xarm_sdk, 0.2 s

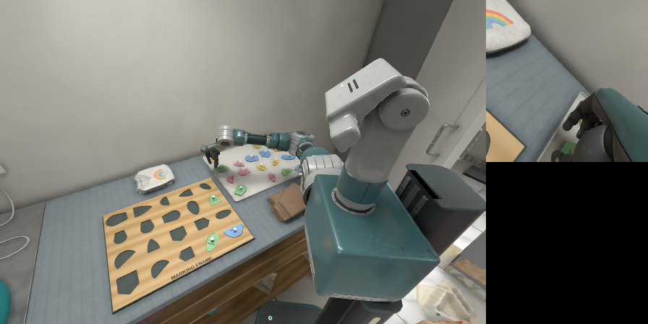R 461 -534 78, -2 0 -100, 72 -69 -1, 17, tips 15 25 124, 15 69 126, 7 43 74, -10 40 66, -21 39 60. Base. Camera 246 315 735, 6 -80 -60, -100 -9 2
arm.set_servo_cartesian([460.7, -533.6, 77.9, -179.3, 0.9, 46.4])
arm.set_gripper_position(146)
arm.move_thumb(14.9, 24.7, 124.2)
arm.move_index(14.9, 69.1, 125.7)
arm.move_middle(6.5, 43.4, 74.1)
arm.move_ring(-9.9, 40.4, 66.1)
arm.move_little(-20.9, 38.7, 59.9)
base.move(0.0, 0.0, 0.0)

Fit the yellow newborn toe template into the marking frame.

arm.set_servo_cartesian([470.2, -580.9, 73.7, -179.6, 1.2, 36.1])
arm.set_gripper_position(145)
arm.move_thumb(14.7, 24.3, 124.2)
arm.move_index(14.4, 69.6, 125.6)
arm.move_middle(6.3, 43.6, 73.7)
arm.move_ring(-9.9, 40.3, 65.7)
arm.move_little(-20.6, 38.7, 60.0)
